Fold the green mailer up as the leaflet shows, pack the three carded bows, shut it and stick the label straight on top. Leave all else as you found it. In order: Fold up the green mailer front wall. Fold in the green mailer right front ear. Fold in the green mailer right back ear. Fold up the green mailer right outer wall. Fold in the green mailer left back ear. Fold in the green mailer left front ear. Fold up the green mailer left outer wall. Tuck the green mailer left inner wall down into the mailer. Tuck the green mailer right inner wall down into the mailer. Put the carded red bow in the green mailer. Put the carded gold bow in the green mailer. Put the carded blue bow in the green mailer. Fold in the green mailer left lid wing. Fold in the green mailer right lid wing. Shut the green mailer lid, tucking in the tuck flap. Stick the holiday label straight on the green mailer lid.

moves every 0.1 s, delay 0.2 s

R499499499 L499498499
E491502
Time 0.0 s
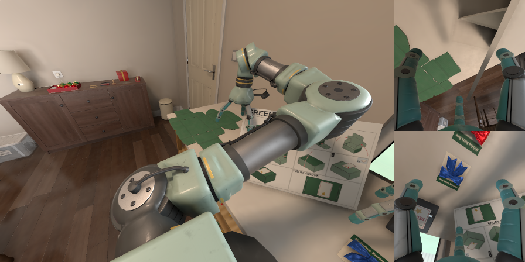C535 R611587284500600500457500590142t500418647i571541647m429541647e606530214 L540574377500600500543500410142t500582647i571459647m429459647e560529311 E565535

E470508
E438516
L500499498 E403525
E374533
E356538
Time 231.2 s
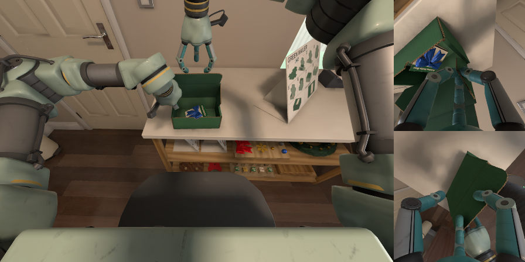C552 R497557369500598521501521402062t500461647i534519647m466520647e555508317 L473588359500580560400498502000t500510646i505496645m494497646e403543317 E500552

hold
Lt500489495i487508492m513508492
Lt500499500i499500500m501500500
Lt500501500i501499500m499499500
Lt500502499i502499499m498499499
Lt500503499i503499499m497499499
Lt500508499i508496500m492496499
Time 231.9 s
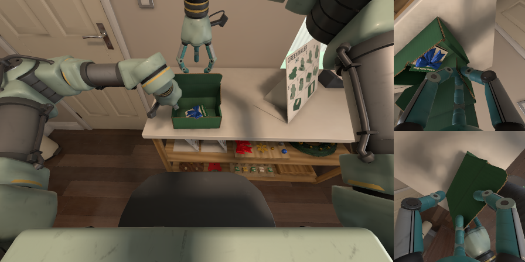C552 R497557369500598521501521402062t500461647i534519647m466520647e555508317 L473588359500580560400498502003t500512647i506495646m493495647e403543317 E500552

Lt500513500i512494501m489494500
Lt500508501
Li507497501m494497501
hold
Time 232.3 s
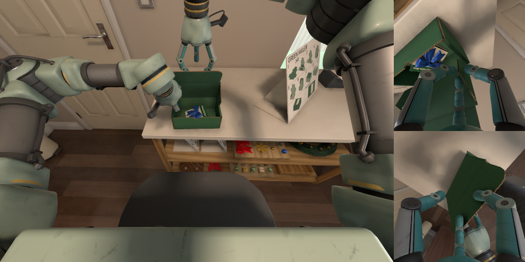C552 R497557369500598521501521402062t500461647i534519646m466520647e555508317 L473588359500580560400498502022t500522646i515491646m484491646e403544317 E500552

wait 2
Ri501501500
hold
L501494495
L502485488500499500500
L500480484498498496500
L496480484493497490500
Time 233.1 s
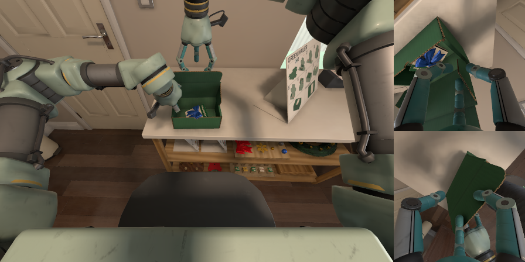C552 R497557369500598521501521402062t500461647i534519646m466520647e555508317 L473588359500580560400498502029t500523647i519489646m481489646e403543317 E500552

L490489489487497482500
L485498496482498476500
L482504502480499472500
L480507505479499471500
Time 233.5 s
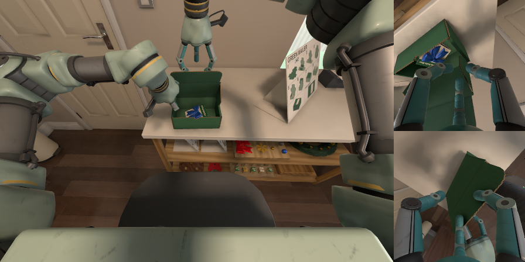C552 R497557369500598521501521402062t500461647i534519646m466520647e555508317 L472583354505583555400507499029t500523647i519489646m481489646e400543315 E500552

Ri499501501 L480509505479498470500
L481510505479498470500
L484513505480498471500
Ri499500500 L489517506482499474500
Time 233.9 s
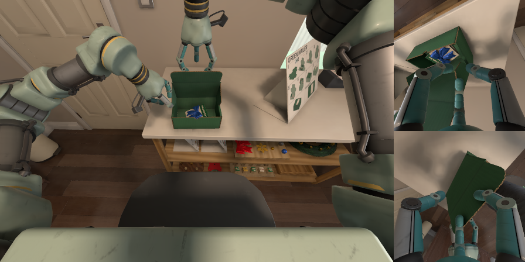C552 R497557369500598521501521402063t500461647i535520647m466520647e555508317 L467585355532588536407536493029t500523647i519489646m481489646e388557307 E500552

L497523506486499479500
Ri499500499 L507528506
L512525504
L511516502
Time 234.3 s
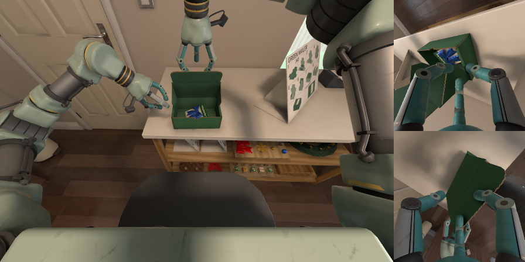C552 R497557369500598521501521402063t500461647i534520647m466520647e555508317 L463590356557580519422560481029t500523647i519489646m481489646e383570301 E500552

hold
hold
hold
hold
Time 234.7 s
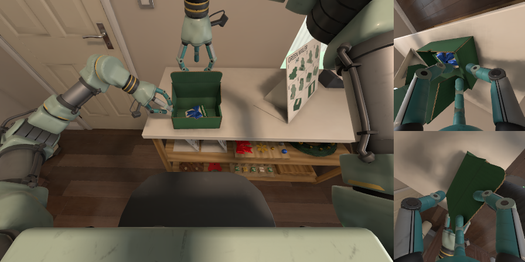C552 R497557369500598521501521402062t500461647i533520646m466520647e555508317 L466597357561578517425563479029t500523647i519489646m481489646e384575300 E500552

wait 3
Ri501500500 L502498500
hold
hold
L501499499
hold
